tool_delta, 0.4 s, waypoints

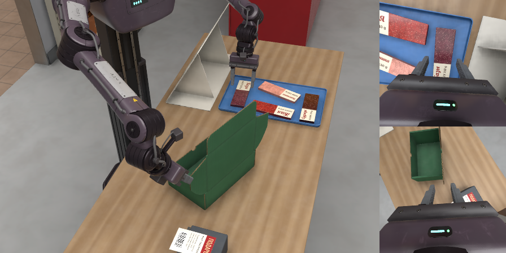R -68 934 858, 39 82 42, 72 1 -69, 40. L 159 1106 1509, -7 97 -23, -96 0 28, 70. Base. Camera 1168, -3 66 75, 100 5 0

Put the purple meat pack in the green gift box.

R500500500 L489500539500499503500 B500500500
